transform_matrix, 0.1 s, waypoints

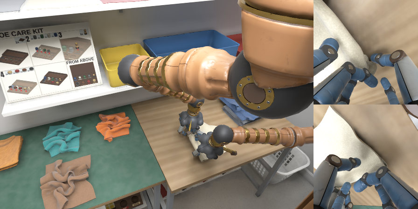R 441 35 40, 40 -7 -91, -4 99 -9, 40, tips 0 -30 179, -21 0 142, 0 30 179, -72 0 179. L 600 41 40, 16 -6 -99, -16 98 -9, 38, tips 0 30 179, -21 0 142, 0 -28 179, -72 0 179. Base. Camera -108 506 920, 73 -27 -64, -34 -94 1
right matrix: -0.914 -0.039 0.404 0.441 -0.073 0.995 -0.069 0.035 -0.400 -0.092 -0.912 0.040; gripper: 0.040; thumb: 0.000 -0.030 0.179; index: -0.021 0.000 0.142; middle: 0.000 0.030 0.179; ring: -0.072 0.000 0.179
left matrix: -0.974 -0.160 0.159 0.600 -0.171 0.983 -0.061 0.041 -0.146 -0.087 -0.985 0.040; gripper: 0.038; thumb: 0.000 0.030 0.179; index: -0.021 0.000 0.142; middle: 0.000 -0.028 0.179; ring: -0.072 0.000 0.179
base: 0.000 0.000 0.000

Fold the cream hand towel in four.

right matrix: -0.915 -0.036 0.402 0.441 -0.071 0.995 -0.072 0.035 -0.398 -0.095 -0.913 0.074; thumb: 0.000 -0.028 0.179; index: -0.020 0.000 0.142
left matrix: -0.974 -0.164 0.157 0.599 -0.176 0.982 -0.065 0.049 -0.143 -0.091 -0.986 0.076; gripper: 0.039; middle: 0.000 -0.029 0.179
base: 0.001 0.000 0.000
